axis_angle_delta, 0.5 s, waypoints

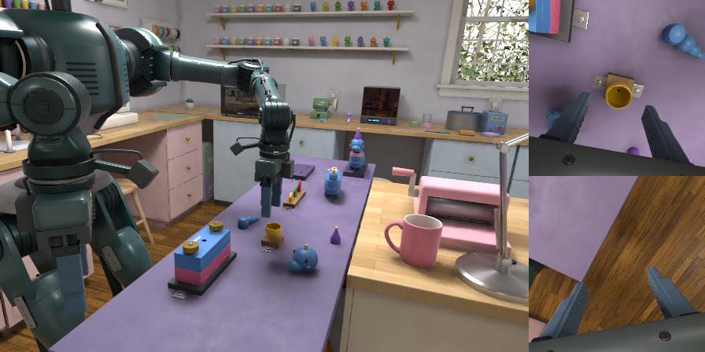R 403 -381 959, 1 -1 -100, 68 -74 1, 70. L 485 96 897, -1 0 -100, 0 100 0, 62. Base. Camera 732 -670 1212, -31 90 -29, 94 34 3

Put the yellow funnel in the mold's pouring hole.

right position: 0.0 0.0 0.0
left position: 0.5 0.7 -2.5; rotation: 0.20 -0.79 0.58 0.3
base: 0.0 0.0 0.0
